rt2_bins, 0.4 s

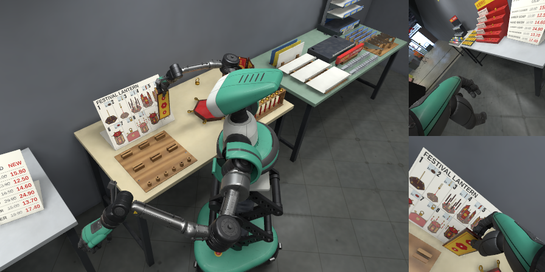R 465 -379 254, 2 -1 -100, 74 -67 3, 2, tips 15 39 124, 24 55 125, 6 55 126, -10 43 56, -22 42 51. L 497 552 328, 0 0 -100, -90 -44 0, 42, tips 15 -19 125, 24 -75 126, 7 -75 125, -10 -40 66, -21 -39 59. Base. Camera 129 1031 1323, 5 -72 -69, -100 -9 3

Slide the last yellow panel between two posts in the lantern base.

0 91 67 133 129 130 128 255 128 128 128 128 128 128 128 128 128 128 128 128 128 128 128 128 128 128 128 128 128 144 128 128 128 128 128 128 128 128 128 128 128 128 128 128 128 128 128 128
